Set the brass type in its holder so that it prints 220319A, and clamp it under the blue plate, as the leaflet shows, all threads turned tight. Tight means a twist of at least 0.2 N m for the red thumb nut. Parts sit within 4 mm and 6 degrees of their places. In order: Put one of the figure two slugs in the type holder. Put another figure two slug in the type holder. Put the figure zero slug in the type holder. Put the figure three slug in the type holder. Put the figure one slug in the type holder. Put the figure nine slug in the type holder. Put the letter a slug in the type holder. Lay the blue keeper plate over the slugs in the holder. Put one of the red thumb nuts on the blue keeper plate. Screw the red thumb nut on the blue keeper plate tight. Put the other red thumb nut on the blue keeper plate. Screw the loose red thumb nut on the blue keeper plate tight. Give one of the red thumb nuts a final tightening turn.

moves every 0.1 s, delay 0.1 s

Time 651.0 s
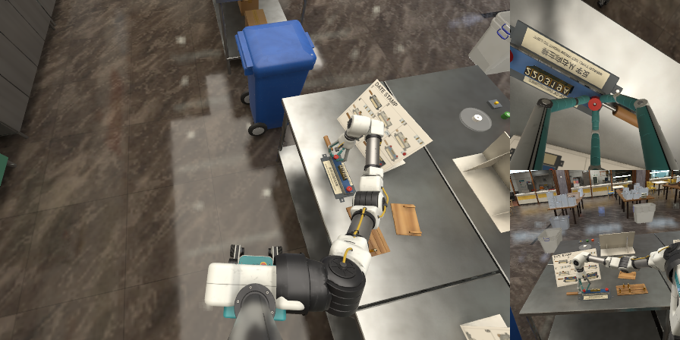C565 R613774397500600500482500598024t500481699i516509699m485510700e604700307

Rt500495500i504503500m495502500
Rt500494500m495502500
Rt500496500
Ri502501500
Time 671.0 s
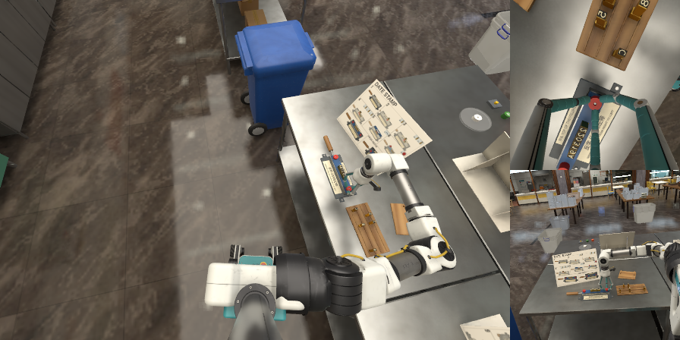C565 R623774351500600500400500492020t500484698i515508699m487508699e637688263

hold
hold
hold
Rt501519494i473490489m522482489
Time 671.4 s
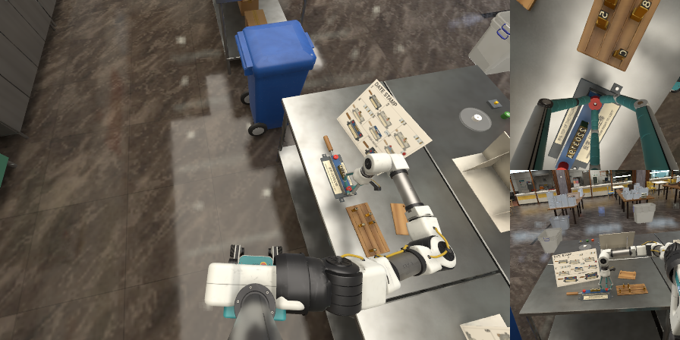C565 R623774351500600500401500489020t500484698i515509699m486508699e637688263

Rt500508498i487497496m509490496
Rt500499500i500501500m499500500
Ri500501500m499500500
Rt500499500i501502500m499500500
Rt500498500i501502500m498500500
Rt500497500i503502500m497501500
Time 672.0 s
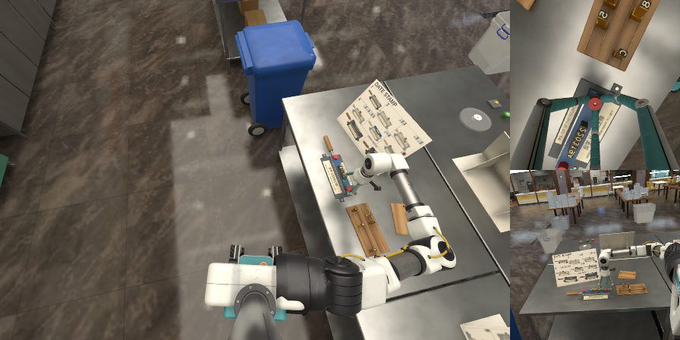C565 R623774351500600500401500489025t500481699i517510699m484510699e637688263

Rt500495500i503502500m494503500
Ri503502500
Rm497502500
hold
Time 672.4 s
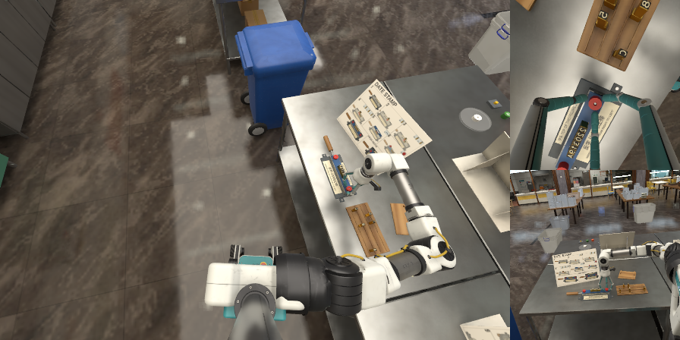C565 R623774351500600500401500489035t500476699i520512699m479512699e637688264

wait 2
R498499499500496500500t500499500
R498499498500478500500
R497499498500456500500
R498498498500439500500
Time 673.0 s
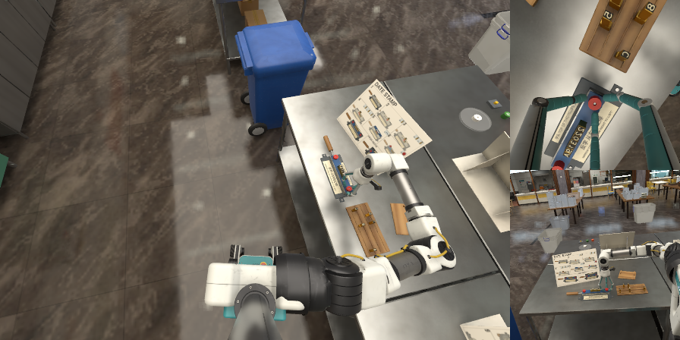C565 R623774351500600500402500478037t500475699i521513699m478512699e637688264

R498498499500431500500
R499498499500428500500
R499498499500431500500t500501500i499499500m502499500
R499498499500449500500t500503500i497498500m504498500
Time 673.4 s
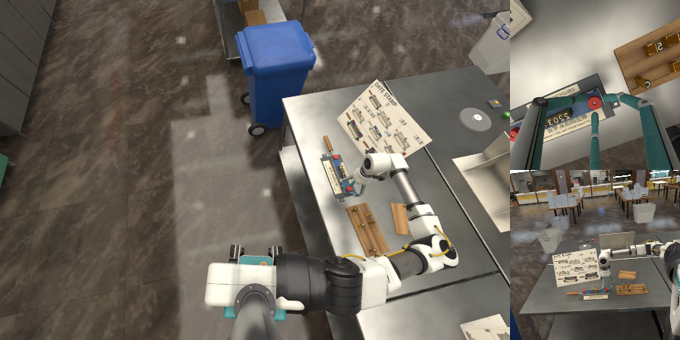C565 R622774351500600499434499425037t500475699i521513699m478513699e638686264

R498499499501470500500m504498500
Rt500503500i497498500m504498500
Rt500503500i497498500m504498500
R499498499t500503500i497498500m504498500
